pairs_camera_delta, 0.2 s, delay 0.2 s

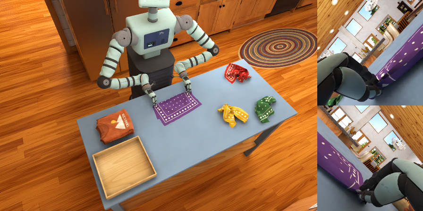R -25 -9 1502, 23 90 37, 37 28 -89, 0, tips 13 30 105, 18 40 105, 3 37 105. L 224 -104 1576, 23 90 37, -36 -28 89, 0, tips 13 -28 105, 18 -40 105, 7 -41 106. Base. Camera 2098, 3 -57 -82

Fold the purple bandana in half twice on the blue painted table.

R: position x=+0 y=+0 z=+0 grip=+13 thumb thumb_x=+0 thumb_y=-9 thumb_z=+0 index index_x=+0 index_y=+16 index_z=+1 middle middle_x=+0 middle_y=+18 middle_z=+1 | L: position x=+0 y=+0 z=+0 thumb thumb_x=+3 thumb_y=-26 thumb_z=-11 index index_x=-2 index_y=+13 index_z=-7 middle middle_x=-3 middle_y=+9 middle_z=-5 | base forward=+0 left=+0 turn_left=+0.0
